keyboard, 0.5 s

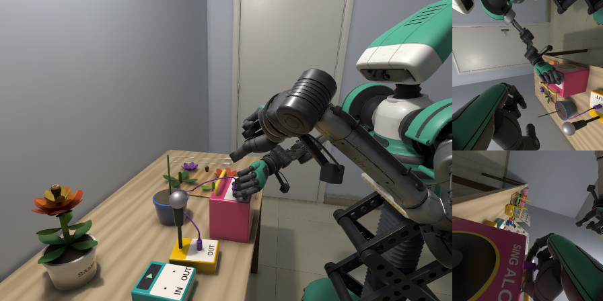R 17 371 683, -93 34 -13, 7 -18 -98, 1, tips 13 36 104, 20 58 107, 6 45 63, -10 43 56, -22 42 50. L 30 181 494, -68 61 41, -52 0 -85, 18, tips 17 -23 107, 17 -70 108, 6 -44 74, -10 -40 66, -22 -39 59. Base. Camera 527, 0 33 94, 100 -1 0

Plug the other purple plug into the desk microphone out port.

R> d1 r5 z5 thumb -6 -18 9 index -2 19 11
